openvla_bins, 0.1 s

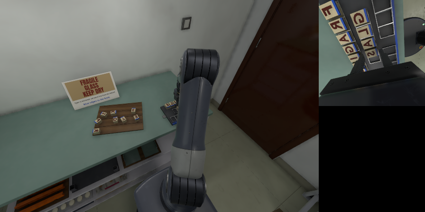R 137 1 846, 0 68 73, 44 66 -61, 46. Base. Head -26 47. Camera 1522, 0 -68 -73

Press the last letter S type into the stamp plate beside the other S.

115 125 123 128 135 135 107 128 128 128 128 128
